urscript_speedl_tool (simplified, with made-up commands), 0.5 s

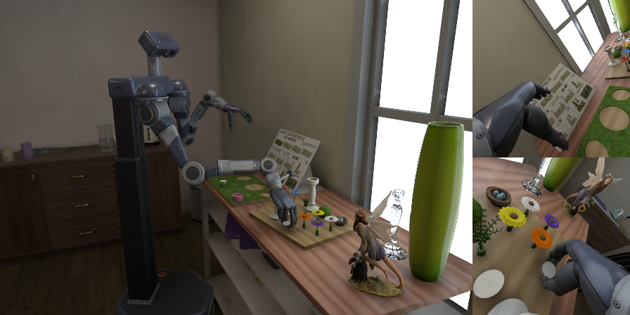R 192 598 1250, 0 100 0, 52 0 -85, 30, tips 15 24 124, 24 69 125, 6 68 125, -10 40 63, -21 39 57. L 19 304 1880, 34 94 -7, -92 34 19, 96, tips 15 12 123, 21 -106 124, 4 -106 125, -13 -107 122, -28 -104 102. Base. Camera 638, 0 25 97, 100 2 0

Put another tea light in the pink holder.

right: speedl(in_tool([-0.001, -0.018, -0.118, 0.00, 0.00, -0.01]), a=5)
right: rq_move(216)
right: set_thumb([0.000, 0.000, 0.000])
right: set_index([0.000, 0.000, 0.000])
right: set_middle([0.000, 0.000, 0.000])
right: set_ring([0.000, 0.002, -0.008])
right: set_little([-0.001, 0.001, -0.005])
left: speedl(in_tool([0.000, 0.000, 0.000, 0.00, 0.00, 0.00]), a=5)
left: rq_move(0)
left: set_thumb([0.000, 0.000, 0.000])
left: set_index([0.000, 0.000, 0.000])
left: set_middle([0.000, 0.000, 0.000])
left: set_ring([0.000, 0.000, 0.000])
left: set_little([0.000, 0.000, 0.000])
set_base([0.000, 0.000, 0.000])
